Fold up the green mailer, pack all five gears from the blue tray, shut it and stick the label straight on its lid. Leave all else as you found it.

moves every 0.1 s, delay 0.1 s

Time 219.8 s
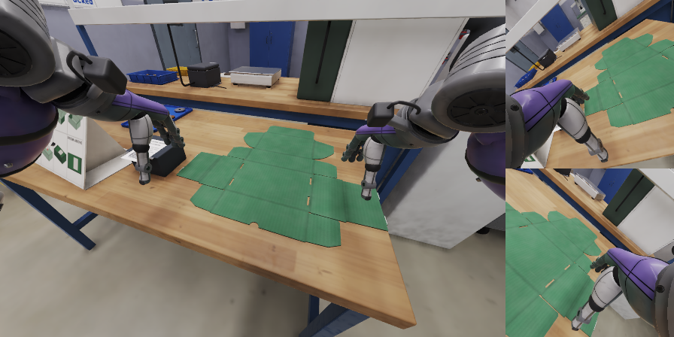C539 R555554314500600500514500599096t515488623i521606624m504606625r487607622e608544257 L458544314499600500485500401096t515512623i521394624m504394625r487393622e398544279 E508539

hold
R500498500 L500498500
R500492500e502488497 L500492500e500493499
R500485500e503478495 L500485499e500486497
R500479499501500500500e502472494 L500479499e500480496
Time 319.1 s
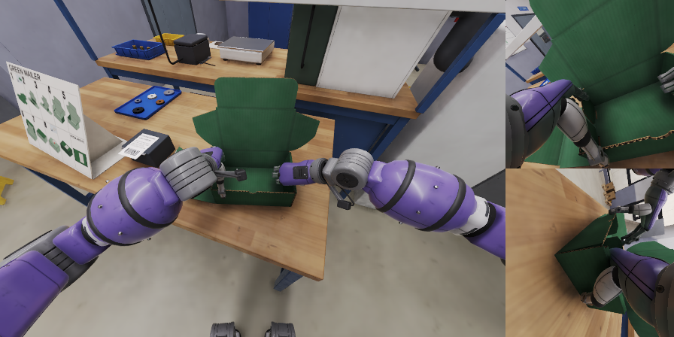C550 R530609331503581559400503500022t515528625i521565625m504565625r488565622e609561258 L478595324507599516514514402096t515519620i521395624m504387622r488397622e414579264 E500550

Rt500505500i500499500m500496500r500496500
R502501501t500506500m500495500r500495500 Li500499500
Rt500506500i500499500m500495500r500494500 Lm500503501
Rt500504499i500497500m500499500
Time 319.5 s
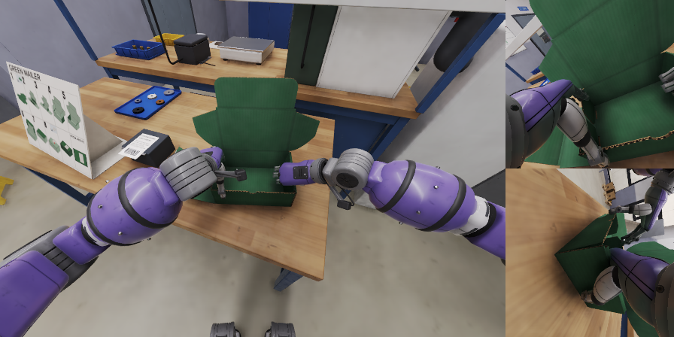C550 R530609331503581559400503501016t515532625i521565626m504562626r488560622e609561258 L478595324507599516514514402096t515519620i521395624m504387622r488397622e414579264 E500550

Rt501515495i500491498m500497498
Rt503526489i499485495m500493497
Rt503531485i499484493m501492496
Ri499489495
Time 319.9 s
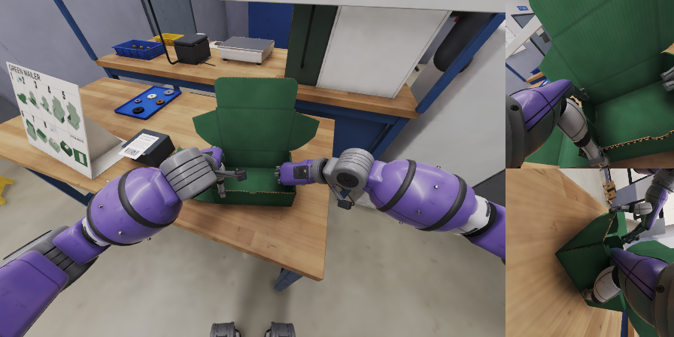C550 R530609331504581558400504502004t516537623i521556623m504556623r488558622e609561258 L478596324507599515514514402096t515519620i521396625m504387621r488397622e414579264 E500550

Rt503530486i500490496m500496498r500498500
Rt503529486
hold
Rm500495498
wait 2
R500507499t502526488i499492497m501496498
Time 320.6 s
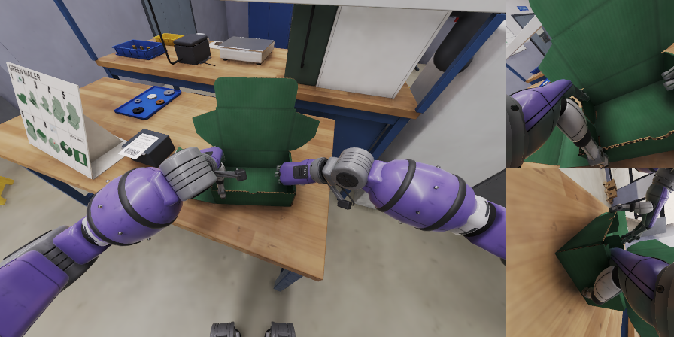C550 R530609331505581558400505502004t516537624i521556623m504556623r488556622e609561258 L478596324507599515514514402096t515519619i521396625m504387621r488397622e414579264 E500550

R501513499t502523490i499494498m501497499
R502518498t501520492i499496499m500498499
R503522498t502519493i499495498m500499500
R504522499t502517493 Li500496499m500501500r500492497
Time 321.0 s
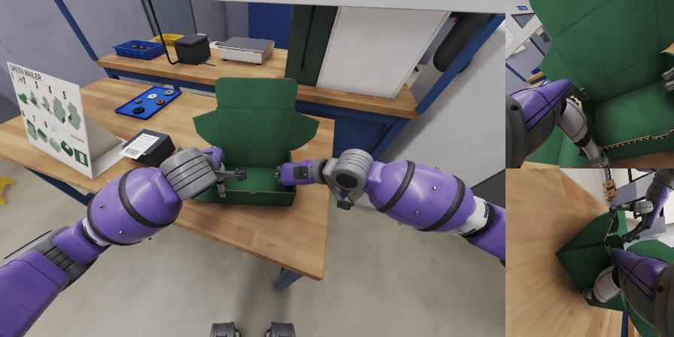C550 R531610331505582558400504503005t513536624i520556623m504556623r488556622e609561259 L478596324507599515514514402096t515518620i521395625m504386621r488396622e414580265 E500550

R504521499t503517494i500496499 L500505501497501500500i500499500m500504502r500501500
Rt504516495m500499500 Li500499500m500502501r500498499
Rt504515495i501497499 L501505502i500494497r500493497
hold
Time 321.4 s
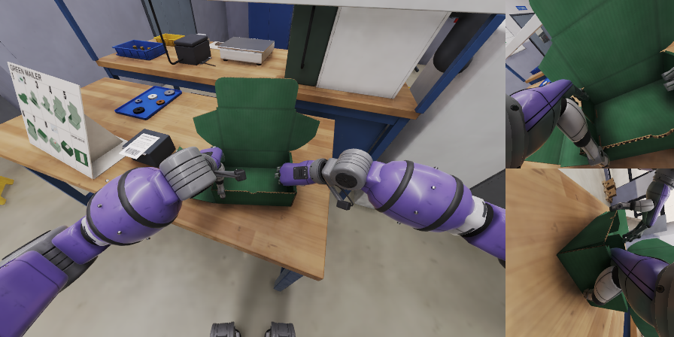C550 R531610331505582557400504503005t512536623i521556624m504556624r488556622e609561259 L478596324507599515514514402096t515518620i521391623m504385621r488389619e414579264 E500550

Li501500500m500505502r500505502
Rt503511497i500498499m500499500 Li500506503
Rt501504499i500499500m500499500
R503518500t500499500i500501500m500501500r500501500 Li500503501
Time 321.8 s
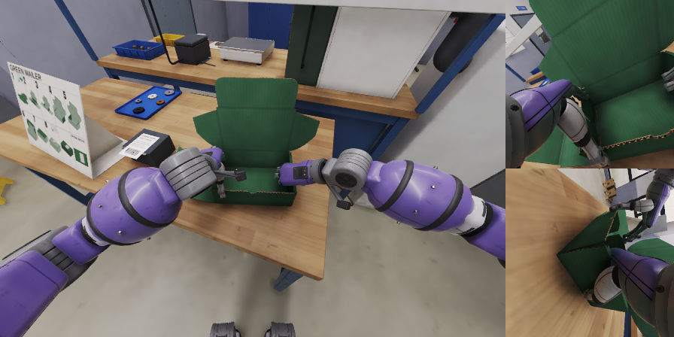C550 R531611331505583556400504503007t512535624i521556624m504556624r488556622e609561259 L478596324507599515514514402096t515518620i521395624m504385621r488396622e414579264 E500550

Rt500499500m500502500r500502500 Lr500501500
Rt501499500i500502500r500502500
Rm500502500
Rt501501499i500499500m500501500r500501500
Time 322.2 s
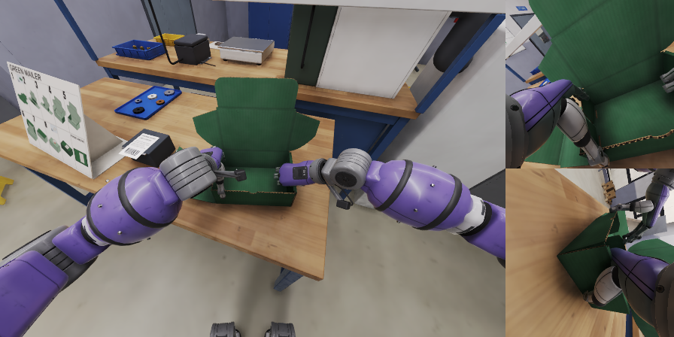C550 R530611331504583555400503502011t512532624i521558624m504558624r488558622e608561259 L478596324507599515514514402096t515518620i521395624m504386621r488397622e414579264 E500550

Rt501502499i500499500
Rt501503499
hold
hold
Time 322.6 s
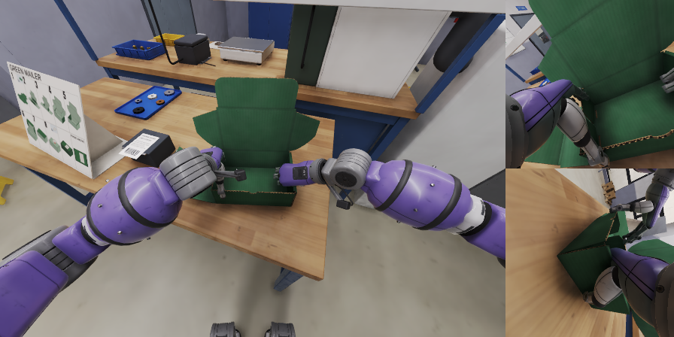C550 R530611331503583556400503501011t512532624i521557624m504559624r488559622e608561259 L478596324507599515514514402096t515518620i521395624m504386621r488397622e414579264 E500550

R504508500t501502499i500501500m500502500r500502500
R503501499
R502498500i500501500m500501500r500501500
R502496501t501501500
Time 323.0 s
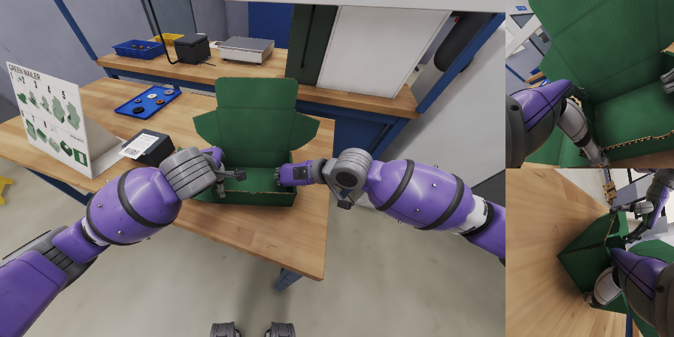C550 R530610330504582557400504501012t513533623i521558624m504560624r488561622e609561258 L478596324506599515514514402096t514519619i521395624m504386621r488397622e413579264 E500550

R502497501
R501499501
Rt499499500
hold
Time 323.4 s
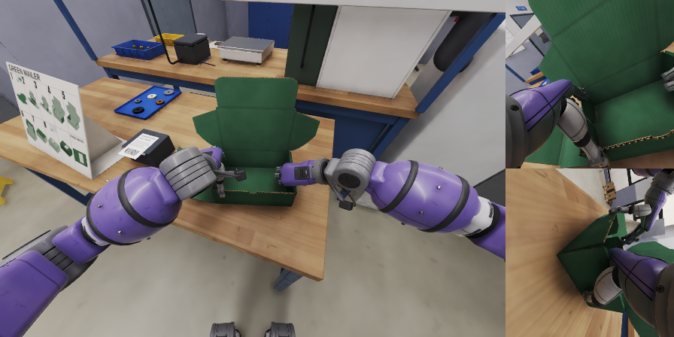C550 R531609330503581559400503500012t512532623i521559624m504560624r488560622e609561257 L478596324506599515514514402096t514519619i521395624m504386621r488397622e413579264 E500550

hold
hold
R500501501
hold
Rt500499500m500501500
R500501501
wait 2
R500504501t501500501i500502501r500504500
R500508501t503500501m500500501r500497500
R500508500t503503501i500499501m500498501r500494500
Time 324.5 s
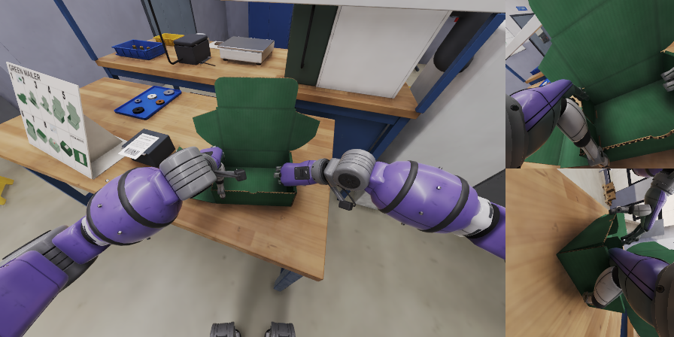C550 R530610331503581559400503500015t513531624i521560625m504561624r488562622e609561258 L478596324506599515514514402096t514519619i521395624m504386621r488397622e413579264 E500550

R501508500t502504501m500497501r500494500
R501508501t500504500i500497500m500496500r500494500
Rt500499500i500496500m500495500r500494500
Ri500496500m500495500
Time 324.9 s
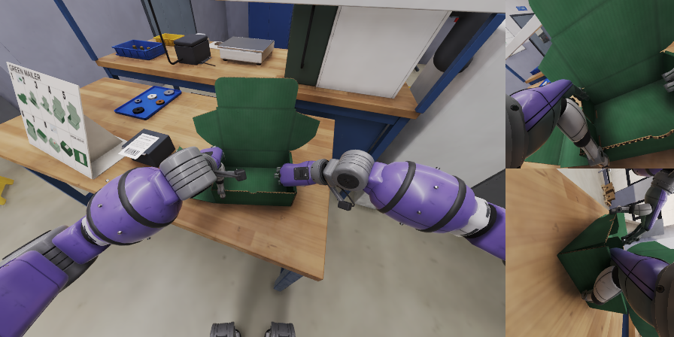C550 R530610331502582558400503500009t514532625i521557625m504557625r488554622e609561258 L478596324506599515514514402096t514519620i521395624m504386621r488397622e413579264 E500550

Ri500496500m500495500r500499499
Ri500496500m500495500 L500504500
Rt501503499i500499500m500500499r500498499 L500499500t501501499i500497499m500503501r500496499
Rt501508498i500498499m500500499r500499499 L500493501t499502499i500492497m499500500r500490496
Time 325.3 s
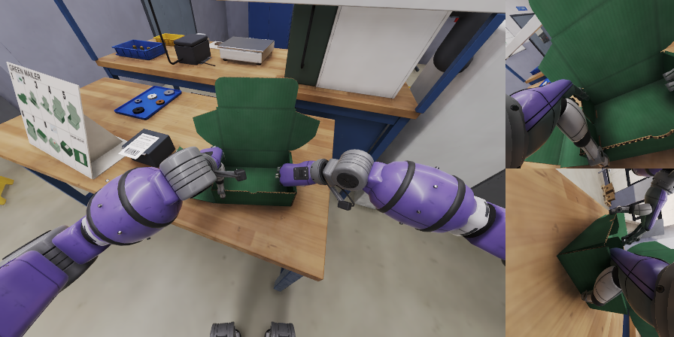C550 R530610331502582558400502500007t514531625i521554626m504553626r487553622e609561258 L478596324506599515514514402096t515519619i521395624m505385621r488397622e413579264 E500550

Rt501512497i499496498m500499499r500499499 L501485501t500504498i500490494m499498498r500488495
Rt501513497i499495498m500497499r500498499 L501479501r500490495
Rr501498499 L500478501
Ri500494498m500496499 L499478501500501499500
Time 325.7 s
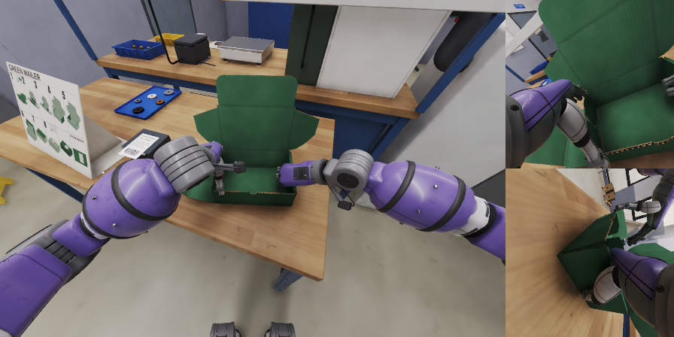C550 R530610330502582557400503500005t515533624i521554625m504554625r487553621e609561258 L478589324507599513514512402096t515523617i521385619m504384620r488384616e415577268 E500550

Rm500496498 L496479501502508498500e488488502
L492481501504514498500
L486484502506517497500
L482488502506517497500
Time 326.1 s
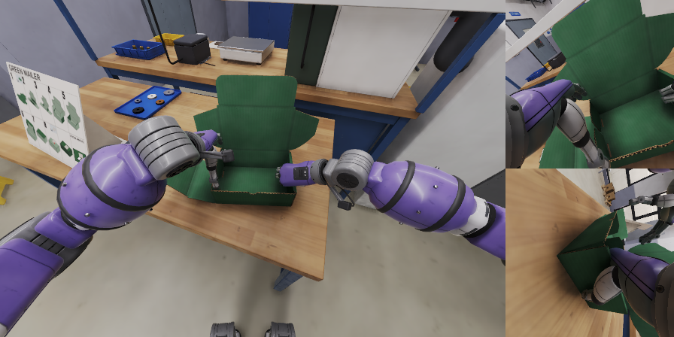C550 R530610330502582557400503500005t515533625i521554625m503553625r488553621e609561258 L476580324511598516501516401096t515523617i521384618m504384619r488383615e407572266 E500550

L479492502507518497500
L478495503507518497500
L476498503506518496500
Rr500499500 L476499503506518496500
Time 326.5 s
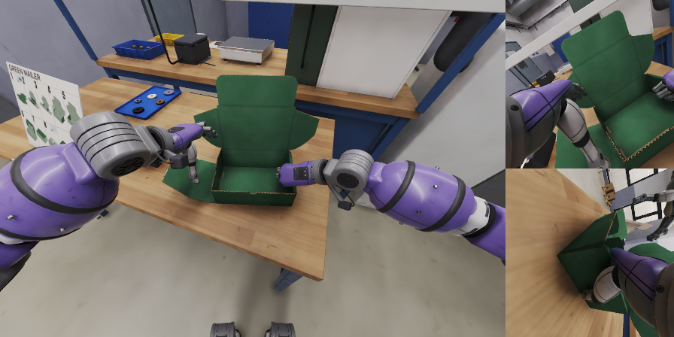C550 R530610331502582557400503500005t515533625i521554625m503553625r488553621e609561258 L467577325520596521476526406096t515523617i521384618m504384619r488383615e391564252 E500550

L477500503506517496500
L477500503506517497500
L476501504506518497500
L476500504506517496500
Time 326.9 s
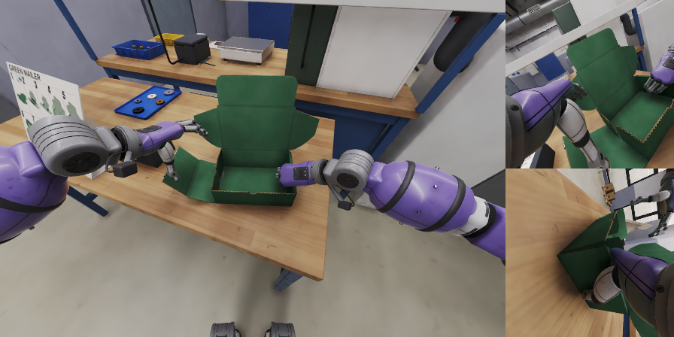C550 R530610331502582557400503500005t515533625i521554625m503553625r488553622e609561258 L457576326531592522451536420096t515523617i521384618m504384619r488383615e381551241 E500550

L475500504506517496500
L476500505506517497500
L476500505507517497500
L478501504506518497500e504512502
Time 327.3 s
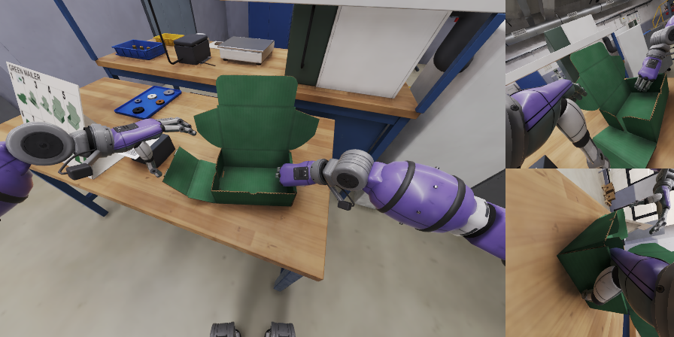C550 R530610331502582557400503500005t515533625i521554625m503553625r488553622e609561258 L448576328540589522438544435096t515523617i521384618m504384619r488383615e379548238 E500550

L478501504506518497500e507517507
L478500504506518496500
L478500503506518497500
L478500504506518497500
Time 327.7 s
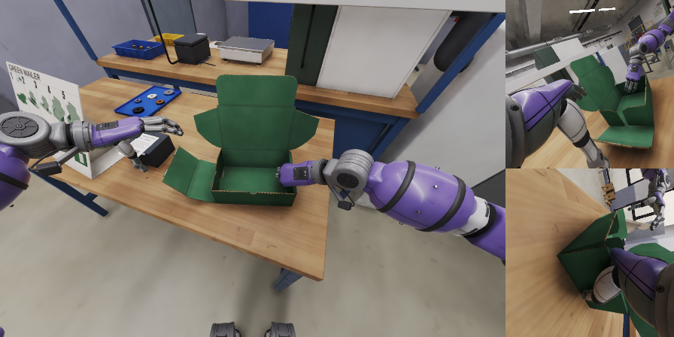C550 R530610330503582557400503500005t515533625i521554625m503553625r488553622e609561258 L437576329551584518425554461096t515523617i521384618m504384619r488383615e383555242 E500550

L478500504506518497500
L480501504506517498500
L488501502503511499500
L497501501
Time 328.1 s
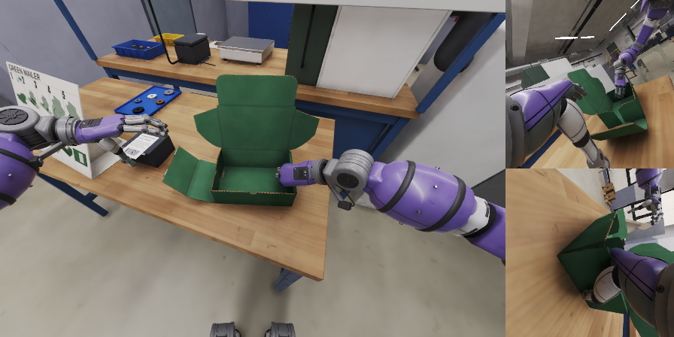C550 R530610330503582557400503500005t515533625i521553625m503553625r488553622e609561258 L430575330558580513421559482096t515523617i521384618m504384619r488383615e388559251 E500550

hold
L500500501500500501500
hold
Lt500499500i500501501
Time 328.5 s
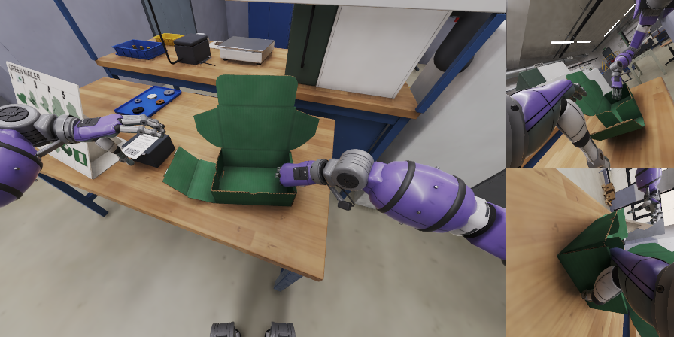C550 R530610330503582557400503500005t515533625i521554625m503553625r488553622e609561258 L429575330558581513421559483096t515523617i521384618m504384619r488383615e388559252 E500550

Lt500496503i500504504m500503502r500502501
Lt500492505i500508505m500506504r500505504
Lt500490505i500509505m500509505r500508505
Rt500512496m501497499r500498499 Lt500493503i500507503r500508505
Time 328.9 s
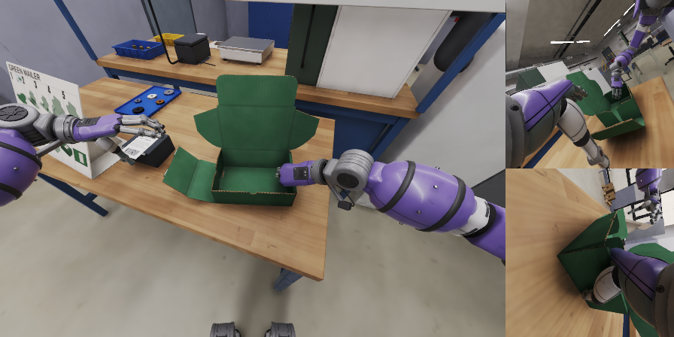C550 R530610330503582557400503500005t515533625i521554625m503553625r488553622e609561258 L429575330557581513421559483096t515518621i521391623m504388622r488386618e388559252 E500550

Lr500506503
hold
hold
L498520500501498495500t500497501i500503501m500504501r500503500
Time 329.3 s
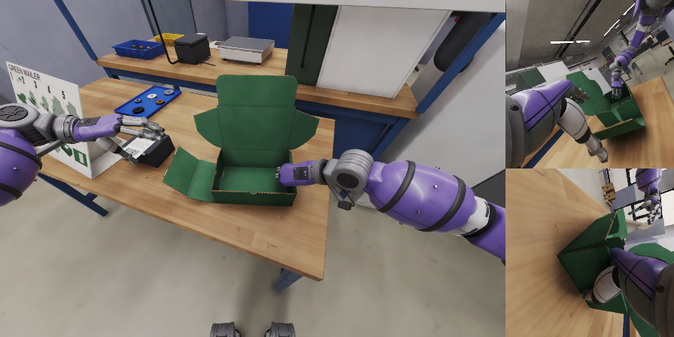C550 R530610330503582557400503500005t515533624i521554625m504553625r488552621e609561258 L429575330557581513421559483096t515512623i521394624m504393625r488393622e388559252 E500550

L495539499502495491500t500492501i500508501m500510500r500508500
L494547499503493489500t500489501i500511501m500513500r500512500
L497546500503493489500t500488500i500512500m500512500r500511500e512523494
L506545502502495491500t500488500i500511500m500513500r500511500
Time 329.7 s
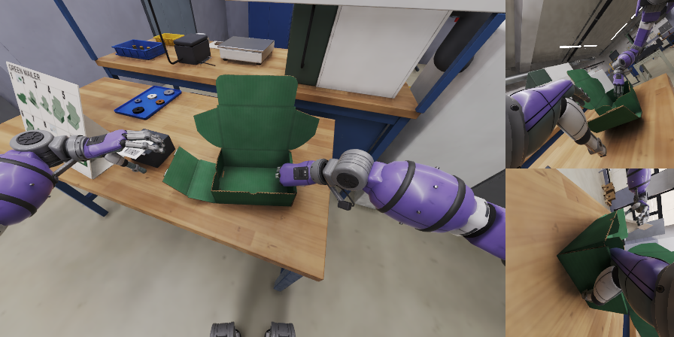C550 R530610330503582557400503500005t515533624i521554625m504553625r488552621e609561258 L428590330566572520431569480082t515502624i521405626m504405625r488404622e392568248 E500550

L514539504502497495500t500495500i500501500m500502500
L512525502t500490500i500505500m500503500r500508500
L504508501t500497500i500502500m500502500r500501500
R502507500 Lt500496500i500504500m500505500r500503500
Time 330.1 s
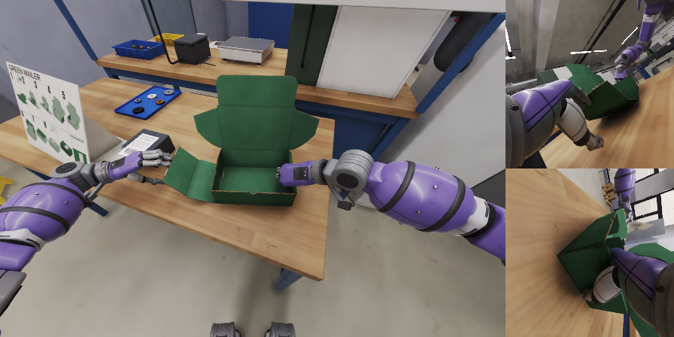C550 R530610330503582557400503500005t515533624i521554625m504553625r488552621e609561258 L432603331570567524436574479064t515491624i521413626m504412625r488414622e397574249 E500550

Lt500496500i500502500m500501500
L502500501t500499500m500502500
L508495501500502500500t500495500i500503500m500502500
L515489501500504499500t501485499i500508500m500506500
